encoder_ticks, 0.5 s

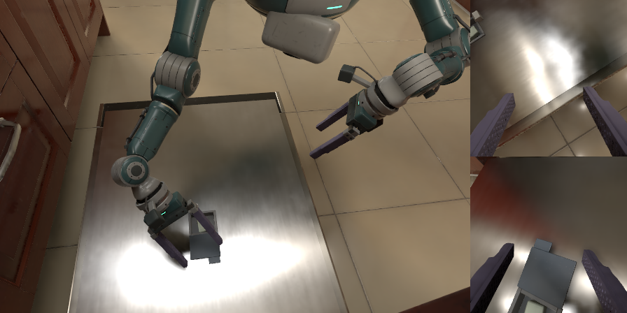R joints 27 16 24 46 48 -70 127, 435 -265 34, 48 50 -72, 28 -87 -42, 80. L joints 42 30 -54 109 76 -89 125, 264 23 167, -18 -45 -88, -89 46 -5, 80. Torso joints 9. Camera 661 -244 670, -59 11 -80, 14 99 4
2351,2231,2325,2569,2593,1246,3499,80,2529,2393,1433,3288,2908,1037,3472,80,9

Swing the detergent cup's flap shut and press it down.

2365,2230,2323,2530,2590,1266,3484,80,2530,2392,1432,3287,2909,1036,3471,80,9
